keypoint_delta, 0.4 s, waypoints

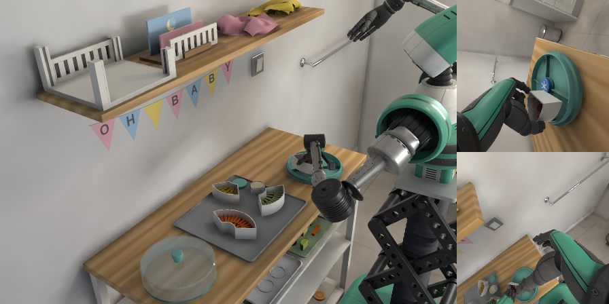R 478 513 1745, -70 60 -39, -16 41 90, 96, tips 15 -12 123, 21 106 124, 4 106 125, -13 107 122, -28 104 102. L 263 922 1492, -42 79 45, -72 1 -69, 42, tips 16 -9 124, 15 -87 126, 6 -45 63, -10 -42 56, -22 -41 51. Base. Camera 1007, -2 51 86, 100 4 0

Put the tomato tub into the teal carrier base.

R500500500500500500500500500t500500500 L500503500510500510489500490t501482498i501518499m500500500r500500500l500500500 B500500500
